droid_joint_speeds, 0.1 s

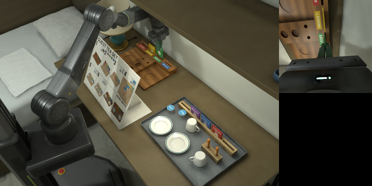R joints -30 66 39 0 75 108, 704 303 110, 0 0 -100, 98 21 0, 3. Torso joints 451. Base. Camera 187 -904 1126, 20 66 -72, 92 -38 -10

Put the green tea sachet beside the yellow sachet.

[-0.04, 0.00, 0.08, -0.12, -0.12, 0.07, 1.00, 0.000, 0.000, 0.000, 0.00]
